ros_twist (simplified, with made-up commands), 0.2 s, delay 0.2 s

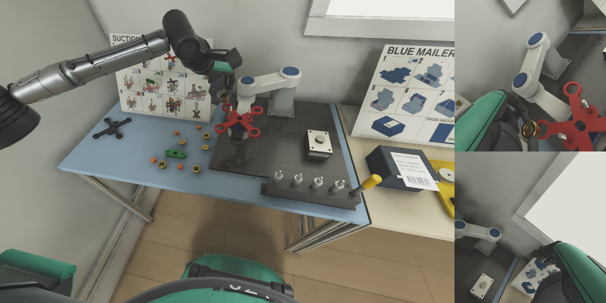R 478 -213 498, 0 -1 -100, 100 0 0, 96, tips 15 -12 123, 21 106 124, 4 106 125, -13 107 122, -28 104 102. L 560 117 174, 0 0 -100, -94 35 0, 12, tips 17 -27 107, 18 -64 108, 7 -45 63, -10 -42 56, -22 -41 51. Base. Head 11 45. Camera 139 15 483, 59 14 -80, 19 -98 -3

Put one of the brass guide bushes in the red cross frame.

right_twist: {linear: {x: 0.000, y: 0.000, z: 0.000}, angular: {x: 0.00, y: 0.00, z: 0.00}}
right_gripper: {position: 0.096}
right_thumb: {thumb_x: 0.000, thumb_y: 0.000, thumb_z: 0.000}
right_index: {index_x: 0.000, index_y: 0.000, index_z: 0.000}
right_middle: {middle_x: 0.000, middle_y: 0.000, middle_z: 0.000}
right_ring: {ring_x: 0.000, ring_y: 0.000, ring_z: 0.000}
right_little: {little_x: 0.000, little_y: 0.000, little_z: 0.000}
left_twist: {linear: {x: 0.001, y: -0.002, z: -0.004}, angular: {x: 0.00, y: 0.00, z: 0.00}}
left_gripper: {position: 0.000}
left_thumb: {thumb_x: 0.000, thumb_y: 0.000, thumb_z: 0.000}
left_index: {index_x: 0.000, index_y: 0.000, index_z: 0.000}
left_middle: {middle_x: 0.000, middle_y: 0.000, middle_z: 0.000}
left_ring: {ring_x: 0.000, ring_y: 0.000, ring_z: 0.000}
left_little: {little_x: 0.000, little_y: 0.000, little_z: 0.000}
cmd_vel: {linear: {x: 0.000, y: 0.000}, angular: {z: 0.00}}
head: {pan: 0.00, tilt: 0.00}
